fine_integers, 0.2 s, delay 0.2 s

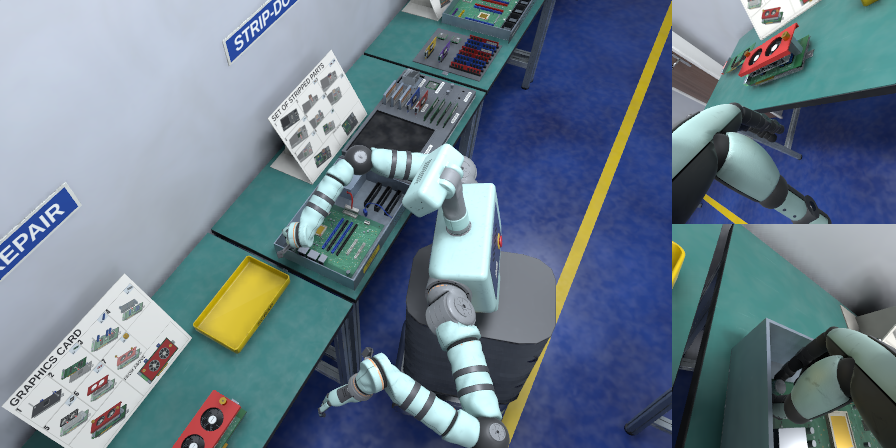R 609 -14 28, 0 1 -100, 64 -77 -1, 8, tips 13 25 105, 13 55 106, 5 36 62. L 319 489 112, 0 0 -100, -87 -50 0, 81, tips 13 10 103, 18 -89 104, 3 -90 105. Base. Camera 143 913 1511, 19 -57 -80, -97 -23 -6
60941,-1436,2776,-29460,-10695,-9,774,1290,2504,10486,1253,5461,10577,506,3615,6192,31860,48925,11249,27204,-15678,-68,8060,1272,1034,10331,1781,-8905,10425,342,-8955,10524,0,0,0

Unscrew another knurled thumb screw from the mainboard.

60954,-1464,2863,-30284,-8434,-10,10,1290,3096,10478,1347,4757,10560,485,3654,6257,31873,48899,11262,27204,-15684,-67,8060,1268,1034,10331,1784,-8905,10425,342,-8955,10524,-2,4,5
